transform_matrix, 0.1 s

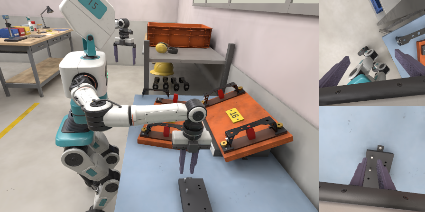R 437 -591 943, 0 0 -100, 98 -18 0, 28. L 270 331 1109, 0 0 -100, 87 -50 0, 128. Base. Camera 202 -1081 1497, 21 86 -47, 98 -21 4
right matrix: 0.176 0.984 0.000 0.437 0.984 -0.176 0.000 -0.591 0.000 0.000 -1.000 0.943; gripper: 0.028
left matrix: 0.501 0.865 0.001 0.270 0.865 -0.501 0.001 0.331 0.001 0.000 -1.000 1.109; gripper: 0.128
base: 0.000 0.000 0.000

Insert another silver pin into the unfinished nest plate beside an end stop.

right matrix: 0.175 0.984 0.000 0.438 0.984 -0.175 0.000 -0.589 0.000 0.000 -1.000 0.938
